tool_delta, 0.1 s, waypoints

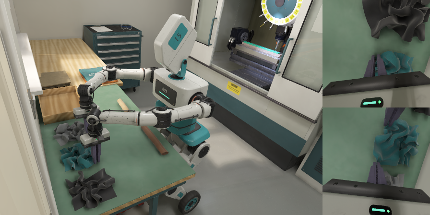R -340 793 972, 4 98 -18, -82 -7 -57, 2. L -261 823 816, -3 100 -2, -77 -4 -64, 8. Base. Camera 837, 4 51 86, 100 -8 0

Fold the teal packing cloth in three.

R500501501500499500499 L500503502500500500496 B499500500
